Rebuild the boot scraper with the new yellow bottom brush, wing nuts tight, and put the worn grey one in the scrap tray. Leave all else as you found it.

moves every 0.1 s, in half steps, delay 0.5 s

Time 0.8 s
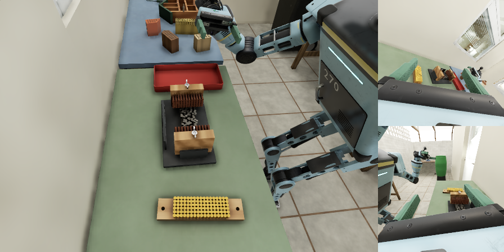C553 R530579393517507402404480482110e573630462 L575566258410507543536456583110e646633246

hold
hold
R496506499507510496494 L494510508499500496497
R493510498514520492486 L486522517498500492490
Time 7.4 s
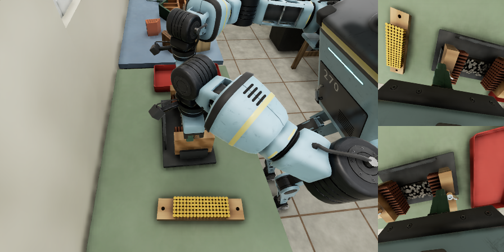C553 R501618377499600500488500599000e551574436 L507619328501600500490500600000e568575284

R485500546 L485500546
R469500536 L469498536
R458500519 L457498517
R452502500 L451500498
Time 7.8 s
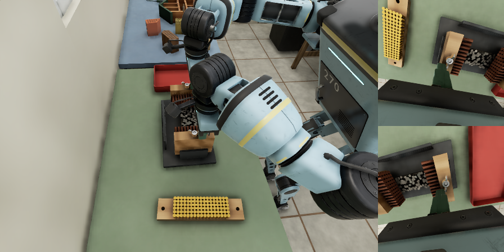C553 R509618381499600500488500599000e551575444 L515619331501600500490500600000e570577278

R456502480 L456500480
R466500464 L466500464
R486500454 L486500454
R504498451 L504500451
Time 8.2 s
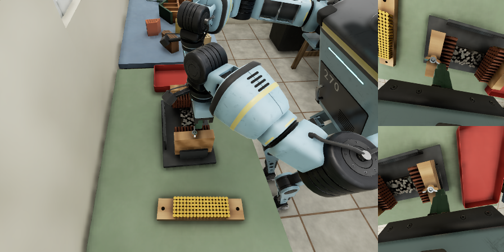C553 R505618390500600500488500599000e552575450 L511619340502600500491500600000e567576287

R522500456 L522500456
R538500466 L537500468
R547500490 L545500489
R547498509 L547500509
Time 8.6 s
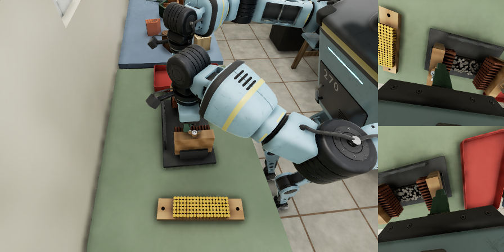C553 R497618385500600500489500599000e551574441 L503619335502600500491500600000e565575292

R539498526 L541500527
R526498540 L526500540
R506500548 L506500548
R489500547 L489500549
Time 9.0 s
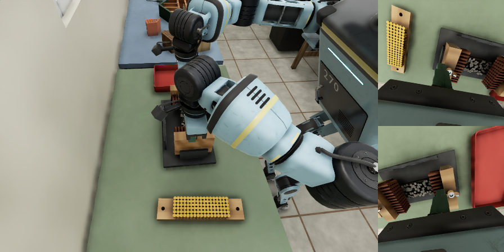C553 R502618377499600500488499599000e551574436 L508619327501600500490500600000e568576282

R472500540 L472498540
R459500525 L459498523
R453500503 L452500502
R454502485 L454500485
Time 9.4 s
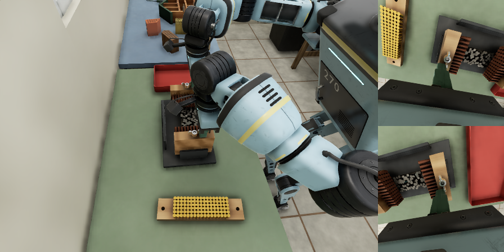C553 R510618383499600500488500599000e551575446 L515619333501600500490500600000e569577279

R464502469 L464500469
R479500458 L480500460
R491500469 L491498469
hold
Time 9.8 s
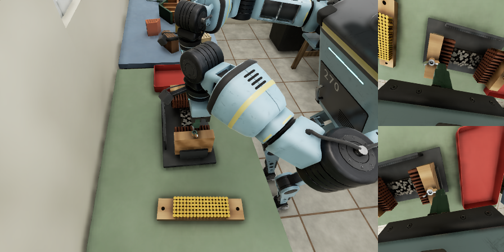C553 R503617390500600500488500599000e552575450 L509618340502600500491500600000e566576289

R499500498
L500500500
R501500496 L501500498
R511500480 L511500482
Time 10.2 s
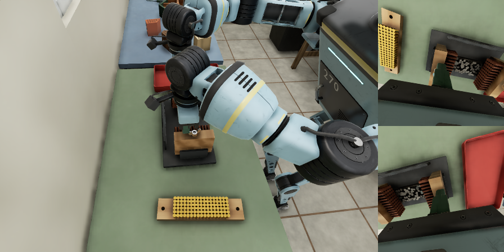C553 R497618384500600500488500599000e551574439 L503618334502600500491500600000e566575292

R521500465 L522500468
R536498466 L536502466
R544498481 L544502481
R545500505 L547500505
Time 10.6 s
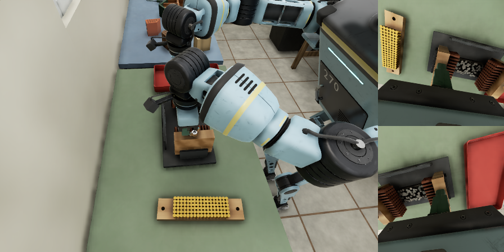C553 R496618383499600500488500599000e551574437 L502618333501600500490500600000e566574291

R544500520 L543500525
R530498537 L530500537
R512498547 L512500547
R491500548 L491500548
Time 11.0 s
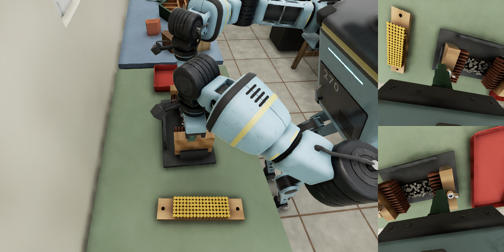C553 R502617377499600500488500599000e551574436 L508618327501600500490500600000e568575283

R475500543 L476498545
R462500528 L462498528
R453500510 L452500508
R455500488 L452500487
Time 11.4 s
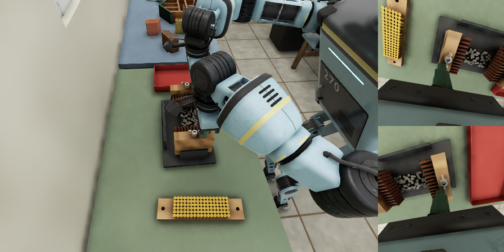C553 R509617382499600500488500599000e551575445 L515618332501600500490500600000e570577278

R461500474 L460500472
R477502459 L477500459
R493500450 L494498452
R513500452 L513500452
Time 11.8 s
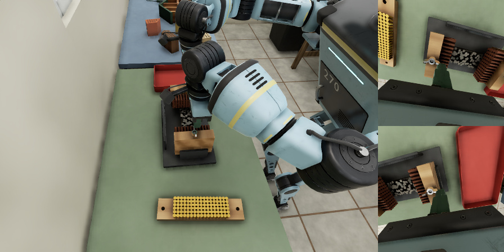C553 R504617389500600500488500599000e552575450 L510618340502600500490500600000e566576288

R530500460 L530500460
R542500479 L542500481
R548498498e503498539 L548500500
R545498518 L545500518
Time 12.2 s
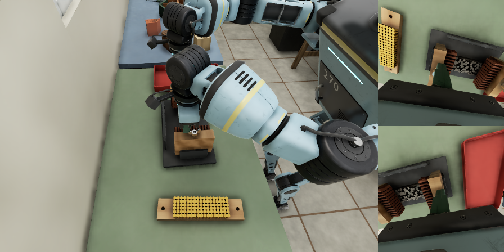C553 R497617384500600500489500599000e551574439 L503618334502600500491500600000e566575292

R535498533 L535500533
R516500545 L516500545
R498500549 L498500551
R480500544 L480500546
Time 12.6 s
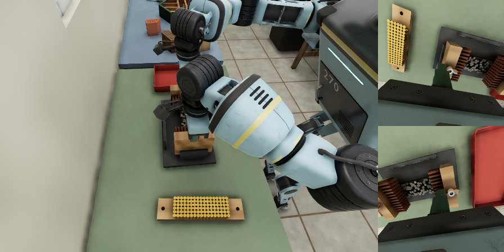C553 R503617377499600500489500599000e551574437 L509618327501600500490500600000e569576281

R464500534 L466498533
R456502513 L455500511
R453502495 L452500493
R461500474 L461500474
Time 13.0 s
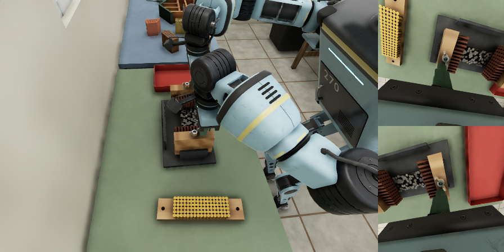C553 R509617384499600500488500599000e551574447 L515618334501600500490500600000e569576280

R474498462 L474498462
R493498454 L493498454
R508498456 L507500454
R519500465 L521500465
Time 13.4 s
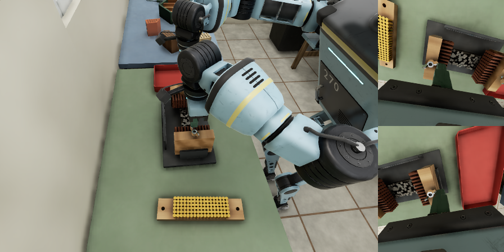C553 R502617390500600500489500599000e552574449 L507618340502600500490500600000e566575290

R524498476500500500510 L525498478500500500510
R514486490500500500506 L514484492500500500506
R500472500500500500513 L502474499500500500516
R498474509 L498474509
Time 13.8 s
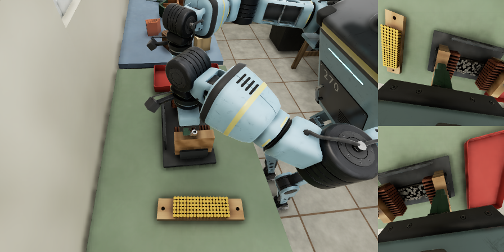C553 R497617381500600500488500599000e551573437 L503618331501600500491500600000e566575290

R504484513500500500527 L502484514500500500527
R508492519 L506492519
R508498521500500500524 L508498521500500500524
R510502520 L510500520
